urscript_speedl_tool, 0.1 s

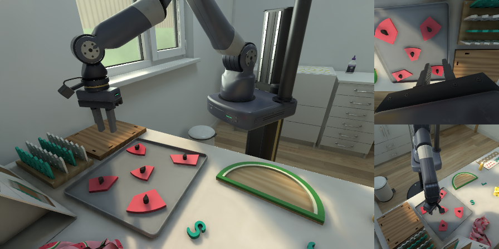R -252 256 518, 0 100 0, -97 0 23, 30. Base. Camera 1209, -2 44 90, 100 4 0

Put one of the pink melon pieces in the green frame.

speedl(in_tool([0.203, 0.011, 0.122, -0.02, -0.01, -0.69]), a=5)
rq_move(185)
set_base([0.000, 0.000, 0.00])
